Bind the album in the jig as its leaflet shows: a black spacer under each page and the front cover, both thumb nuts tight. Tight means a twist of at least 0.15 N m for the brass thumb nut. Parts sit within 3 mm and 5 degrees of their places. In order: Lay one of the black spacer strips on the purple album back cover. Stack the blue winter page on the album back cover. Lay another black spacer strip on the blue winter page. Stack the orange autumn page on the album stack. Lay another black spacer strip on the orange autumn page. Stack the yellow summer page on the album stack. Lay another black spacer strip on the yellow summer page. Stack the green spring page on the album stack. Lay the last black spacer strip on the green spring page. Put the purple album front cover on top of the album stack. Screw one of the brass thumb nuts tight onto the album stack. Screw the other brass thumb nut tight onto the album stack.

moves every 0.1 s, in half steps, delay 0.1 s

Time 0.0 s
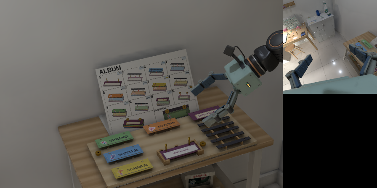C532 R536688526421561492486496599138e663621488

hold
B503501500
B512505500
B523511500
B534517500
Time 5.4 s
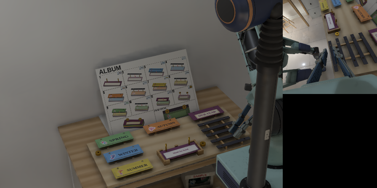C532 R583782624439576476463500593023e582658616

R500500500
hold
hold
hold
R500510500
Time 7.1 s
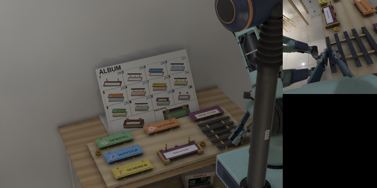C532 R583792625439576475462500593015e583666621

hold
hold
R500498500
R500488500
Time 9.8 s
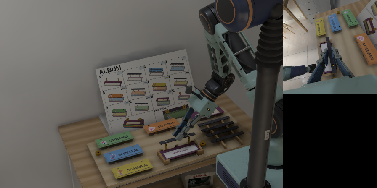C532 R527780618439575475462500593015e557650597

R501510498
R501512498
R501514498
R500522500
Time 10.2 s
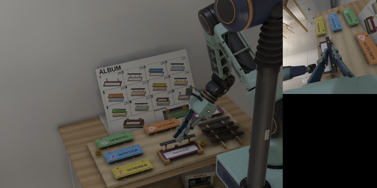C532 R527782618439575475462500593015e556652599

R500530500
R500530500e486526515
R500526500
R500516500
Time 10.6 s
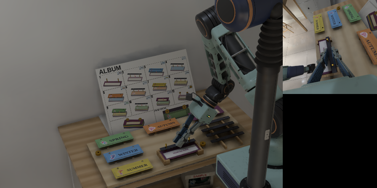C532 R527789618439575475462500593015e554657602

hold
hold
hold
R500500500500500500510
R500500500500500500507
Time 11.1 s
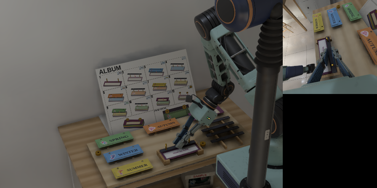C532 R527789618439575475462500593015e554657602

hold
hold
R500494500
R500484500
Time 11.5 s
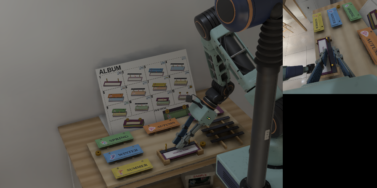C532 R527789618439575475462500593022e554657602

R496468500500500500540
R487452499500500500540
R463450498499500502540
R431468494498500503534
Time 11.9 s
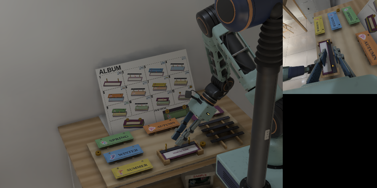C532 R525781618439575476463500593039e555650596

R405486492498500503500
R400496493498500503500e465508478
R398498492e462514481
R401500492500502504500e467514484
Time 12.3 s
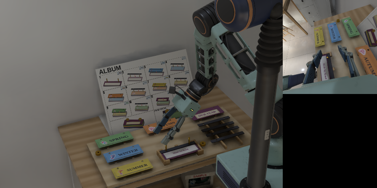C532 R505778616437574474462500593067e548651591

R400504493498502506500e467520489
R400514493
R412526494
R431534497
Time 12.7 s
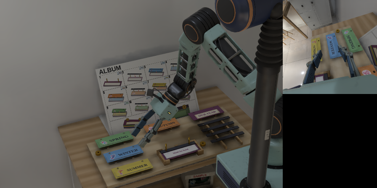C532 R483780614436572473462501593067e541656589

R452532498501502503500
R471522498
R486512500
R494506501
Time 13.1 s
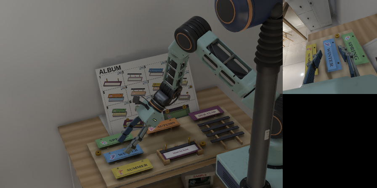C532 R474786614435571474463501593067e537662590

hold
R500500500
hold
hold
hold
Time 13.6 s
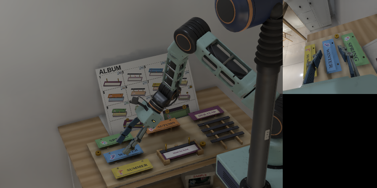C532 R473786614435571474463500593067e537662590

R499510497500498500500
R502520494
R502524497
R501522498
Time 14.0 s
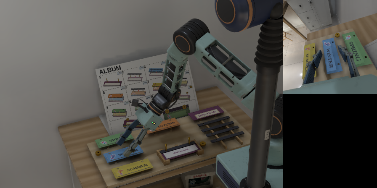C532 R473790613435571473462500593067e536664592

R500514500
hold
hold
R500500500500500500460
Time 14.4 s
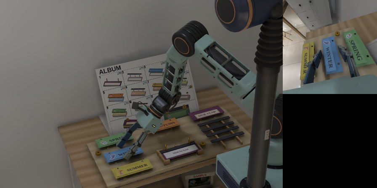C532 R473792613435571473462500593067e536666592

R500500500500500500460
R500500500500500500460
R500500500500500500460
R500500500500500500490
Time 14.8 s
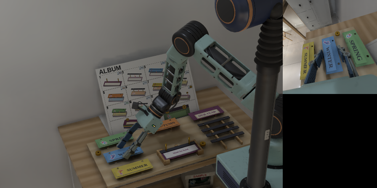C532 R473792613435571473462500593057e536666592

R500500500500500500490
R500498500500500500490
R500490500e496494491
R502478501
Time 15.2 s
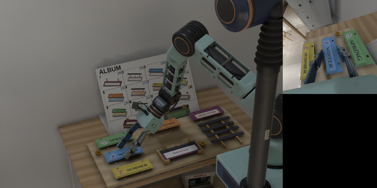C532 R473791613435571473462500593056e535665592

R506456499
R517442499
R548446499
R578466500
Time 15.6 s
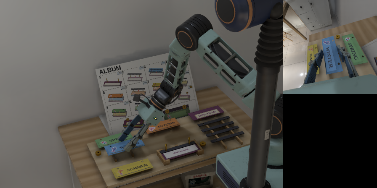C532 R478780613435571474463500593056e540656588

R597482500
R602496500e532482513
R602500500e528490515
R602502500
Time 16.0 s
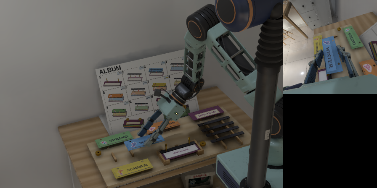C532 R503778613434571474463500593056e548651591

R603500502
R602502500
R593504500
R575506500
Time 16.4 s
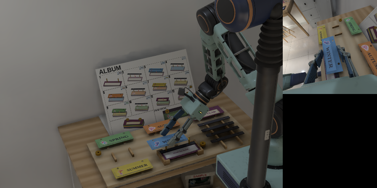C532 R522778613435571474463500593056e556649597

R549508501e509508515
R526510500
R512508500
hold
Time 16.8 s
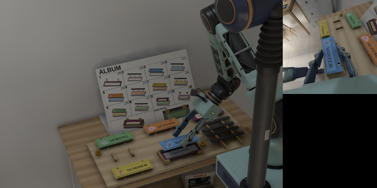C532 R529780613435571473462500593056e558651599

R502500501
hold
hold
R498504499
R498508499
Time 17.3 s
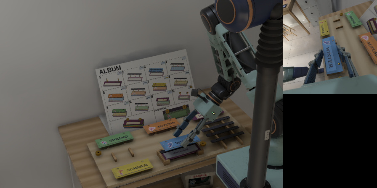C532 R529780613435571473462500593056e558651599

R498512499
R500514500
R500522500
R500530500
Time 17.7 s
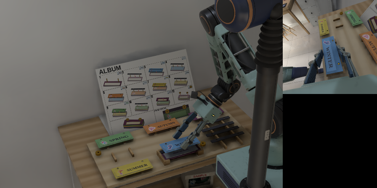C532 R529784613435571473462500593056e557654602

R500532500
R500526500
R501516498
hold
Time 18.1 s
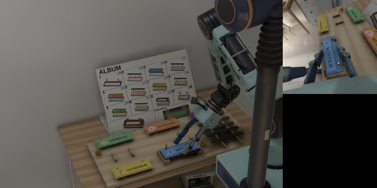C532 R529789613435571473462500593056e556659605

R500500500
hold
R500500500500500500510
R500500500500500500507
hold
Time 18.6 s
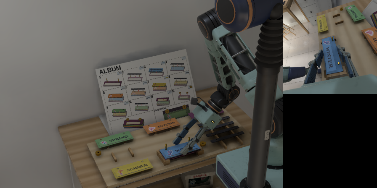C532 R529789613435571473462500593060e556659605

hold
R500498500
R500490500
R502478501500500500460
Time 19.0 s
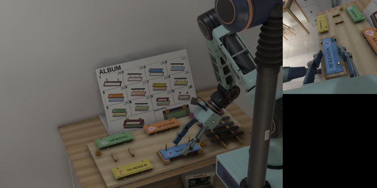C532 R529789613435571473462500593064e556658605

R507460504
R519448507
R549458519501500498500e522472488
R575478531502500497500e525492509
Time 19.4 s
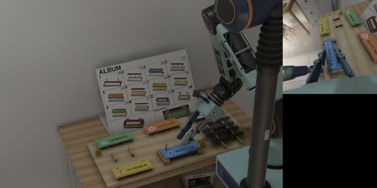C532 R537779616436572474463500593024e560651601

R588492537500500496500e532504525
R594498538500500496500e536512530
R591500536e535516531
R591502536500500496500
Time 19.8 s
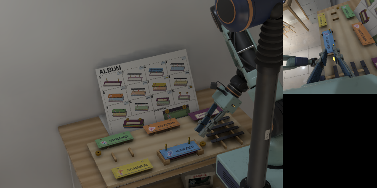C532 R554778624437574475463500593024e568653606

R591510539
R588520537502500497500
R573532530
R555536521e524542537
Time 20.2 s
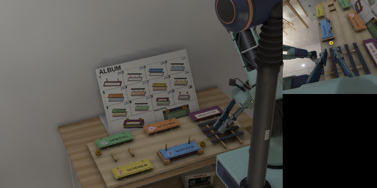C532 R573782632439575475463500593024e577659615

R536528514
R518516509
R510508504
hold
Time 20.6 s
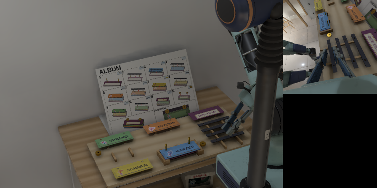C532 R578786634439575475463500593024e579664619

hold
R500500500
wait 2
R500510500
R500522500
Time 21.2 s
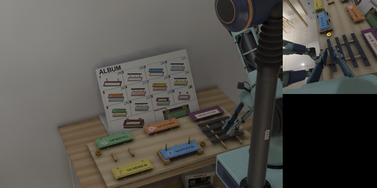C532 R578787634439576476463500593024e579665619

R499526502
R500524500
R500514500
hold
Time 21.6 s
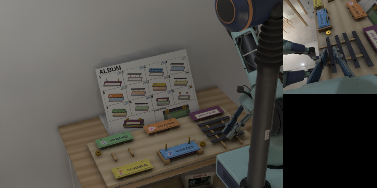C532 R578792634439575475463500593024e580668621

hold
R500500500500498500476
hold
hold
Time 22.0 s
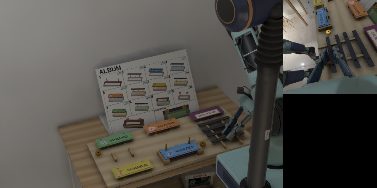C532 R578792634439575475462500592016e580668621

hold
hold
hold
hold
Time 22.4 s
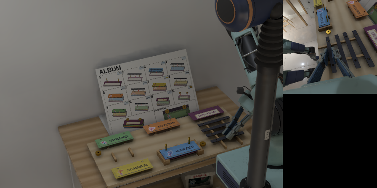C532 R578792634439575475462500592015e580668621

R500490500
R500478500
R496458500
R486442496e484456469
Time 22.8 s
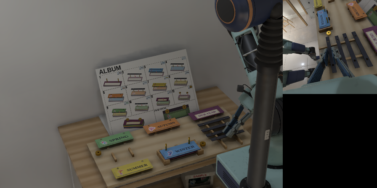C532 R578785634439576475462500592015e579664619

R459446486e470454462
R428460478e460456458
R412480475e456466460
R406494473e455476462
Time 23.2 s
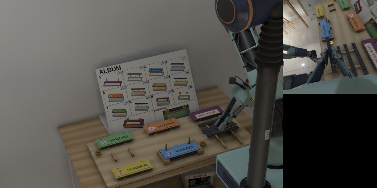C532 R562778629440576475462500592015e571655610

R404500472
R401500470
R402500471
R407500472
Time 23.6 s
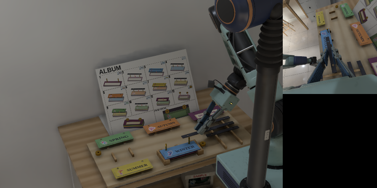C532 R541778623439575475462500592015e563651602

R416502475e463492469
R432504480
R454506487
R474508493
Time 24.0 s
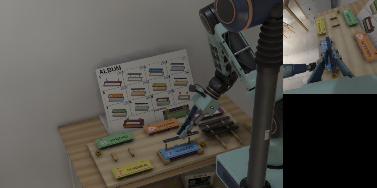C532 R528779619439575475462500592015e556650597

R490506496
hold
R500500500
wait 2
R500504500
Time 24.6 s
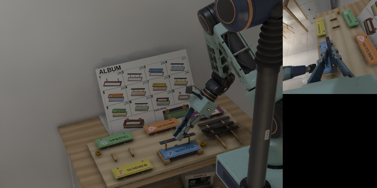C532 R527780618439575475462500592015e556650597

R500510500
R500512500
R500512500
R501518498
